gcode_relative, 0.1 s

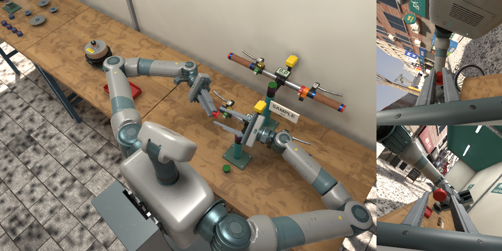R 402 116 323, -33 94 12, 82 22 53, 50. L 387 145 339, -39 -92 2, -47 18 -86, 15. Base. Camera -108 -372 1279, 34 47 -82, 73 -68 -9

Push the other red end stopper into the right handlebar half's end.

T2 G91 G1 X0.0 Y0.0 Z0.0 A0.0 B0.0 C0.0 S0.1
